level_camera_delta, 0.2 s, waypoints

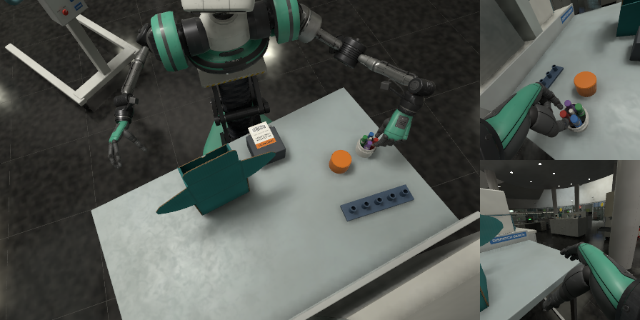R -500 998 523, 43 61 -67, -57 -39 -72, 96, tips 15 -12 123, 21 106 124, 4 106 125, -13 107 122, -28 104 102. L 398 1000 550, -23 97 10, 32 -2 95, 11, tips 15 -28 125, 15 -65 126, 6 -44 67, -10 -41 60, -22 -40 54. Base. Camera 1099, -8 89 44, 100 9 0

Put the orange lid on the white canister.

R500500500 L500484500500500500499t500500500i500500500m500500506r500502504l501502502
